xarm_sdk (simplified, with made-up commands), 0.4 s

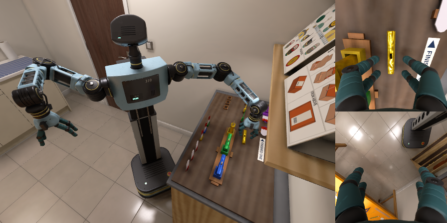R 224 -429 1196, 0 0 -100, 0 100 0, 112, tips 19 -66 131, 19 66 131, -19 66 131, -19 -66 131. L 398 582 931, 0 -1 -100, 73 68 -1, 48, tips 19 32 131, 19 -32 131, -19 -32 131, -19 32 131. Base. Camera 832 -119 1725, -71 26 -66, 37 93 -3
right.set_servo_cartesian([224.3, -429.2, 1196.5, 179.9, -0.1, 180.0])
right.set_gripper_position(850)
right.move_thumb(18.6, -65.9, 131.1)
right.move_index(18.6, 65.7, 131.2)
right.move_middle(-18.6, 65.7, 131.2)
right.move_ring(-18.6, -65.7, 131.2)
left.set_servo_cartesian([398.1, 581.7, 930.7, -179.5, 0.2, 133.0])
left.set_gripper_position(363)
left.move_thumb(18.5, 31.7, 131.3)
left.move_index(18.6, -32.2, 130.6)
left.move_middle(-18.6, -31.7, 130.8)
left.move_ring(-18.6, 32.4, 131.4)
base.move(0.0, 0.0, 0.0)

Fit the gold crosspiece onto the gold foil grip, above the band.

right.set_servo_cartesian([224.3, -429.4, 1196.3, 179.9, 0.0, 180.0])
right.move_thumb(18.6, -65.8, 131.2)
left.set_servo_cartesian([398.4, 581.8, 916.2, -179.9, 0.1, 133.3])
left.set_gripper_position(365)
left.move_thumb(18.5, 32.0, 130.9)
left.move_index(18.6, -33.2, 130.5)
left.move_middle(-18.6, -31.9, 130.7)
left.move_ring(-18.6, 32.3, 131.4)
base.move(-0.1, 0.0, 0.0)
